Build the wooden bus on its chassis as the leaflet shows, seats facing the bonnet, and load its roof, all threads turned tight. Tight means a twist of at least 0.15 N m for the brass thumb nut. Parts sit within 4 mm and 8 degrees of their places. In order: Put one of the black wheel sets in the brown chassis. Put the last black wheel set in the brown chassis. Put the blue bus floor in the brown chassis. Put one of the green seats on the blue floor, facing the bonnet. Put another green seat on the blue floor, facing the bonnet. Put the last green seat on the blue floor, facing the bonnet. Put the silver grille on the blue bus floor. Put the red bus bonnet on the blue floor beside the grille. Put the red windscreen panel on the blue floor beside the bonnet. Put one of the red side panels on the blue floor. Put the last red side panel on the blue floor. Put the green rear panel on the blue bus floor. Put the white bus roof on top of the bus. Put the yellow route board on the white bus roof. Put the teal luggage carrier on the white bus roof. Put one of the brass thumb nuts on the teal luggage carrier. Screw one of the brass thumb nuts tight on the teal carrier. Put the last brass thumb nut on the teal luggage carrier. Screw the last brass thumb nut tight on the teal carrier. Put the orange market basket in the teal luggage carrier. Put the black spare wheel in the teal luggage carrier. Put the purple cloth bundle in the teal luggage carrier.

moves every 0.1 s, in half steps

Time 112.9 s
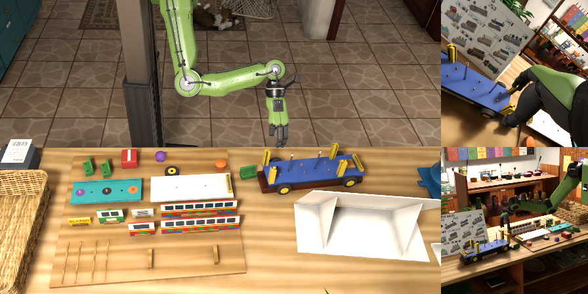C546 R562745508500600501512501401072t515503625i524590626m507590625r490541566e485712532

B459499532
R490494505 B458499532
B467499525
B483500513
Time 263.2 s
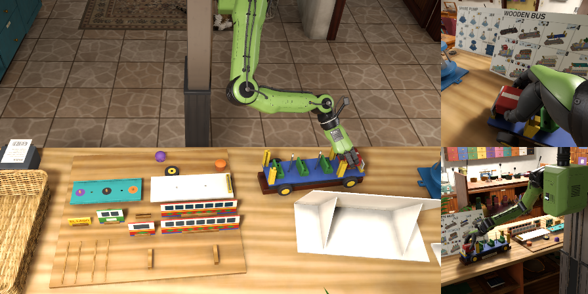C546 R630765505549587508517500401051t515514624i524580626m506580625r490543556e529709519

hold
hold
hold
hold
R499500502
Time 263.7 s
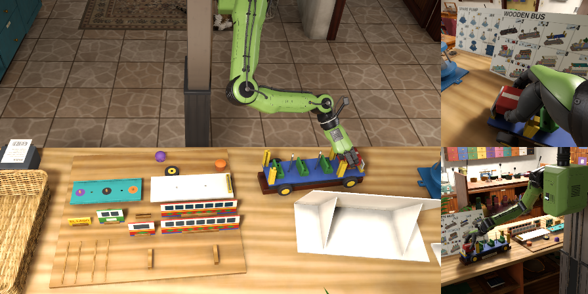C546 R630765505549587508517500401051t515514624i523580625m507580625r490543556e529708519

R499502502
R499506502
R500508500e502510501
R502508501e501512498
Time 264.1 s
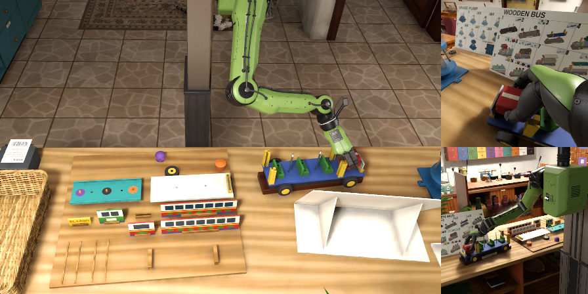C546 R630766505549587509517500401051t515514624i523580625m507580625r490543556e529709519

R502508501e500512500
R500508500e500508500
R497508500e500508500
R497510500e500510500
